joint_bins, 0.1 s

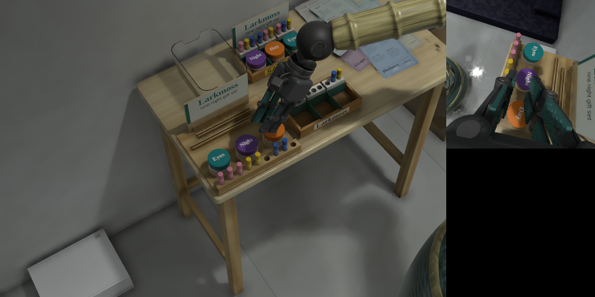R joints 104 25 76 104 -61 -49 -32, 665 168 131, -10 56 -82, 99 17 -1, 23. Torso joints 441. Camera -190 521 1324, 56 -16 -81, -35 -93 -6

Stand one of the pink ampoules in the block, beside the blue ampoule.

129 121 127 128 126 132 135 53 128
